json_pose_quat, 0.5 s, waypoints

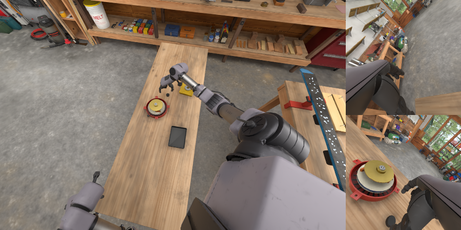R 539 -477 92, 0 0 -100, 81 59 0, 50, tips 15 4 124, 25 94 126, 5 44 74, -11 40 66, -27 37 60. L 451 295 159, -10 21 -97, -69 -72 -9, 96, tips 15 12 123, 26 -105 124, 5 -106 125, -16 -106 122, -40 -102 103. Base. Camera 193 -50 831, 23 -34 -91, -83 -55 0
{"right": {"position": [0.539, -0.477, 0.092], "rotation": [0.001, 0.453, 0.892, -0.001], "gripper": 0.050, "thumb": [0.015, 0.004, 0.124], "index": [0.025, 0.094, 0.126], "middle": [0.005, 0.044, 0.074], "ring": [-0.011, 0.040, 0.066], "little": [-0.027, 0.037, 0.060]}, "left": {"position": [0.451, 0.295, 0.159], "rotation": [0.080, -0.923, 0.367, 0.084], "gripper": 0.096, "thumb": [0.015, 0.012, 0.123], "index": [0.026, -0.105, 0.124], "middle": [0.005, -0.106, 0.125], "ring": [-0.016, -0.106, 0.122], "little": [-0.040, -0.102, 0.103]}, "base": [0.000, 0.000, 0.000]}

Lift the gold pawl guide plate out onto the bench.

{"right": {"position": [0.538, -0.373, 0.119], "rotation": [-0.002, 0.359, 0.933, 0.000], "gripper": 0.027, "thumb": [0.016, 0.018, 0.108], "index": [0.024, 0.074, 0.109], "middle": [0.005, 0.044, 0.075], "little": [-0.027, 0.037, 0.059]}}
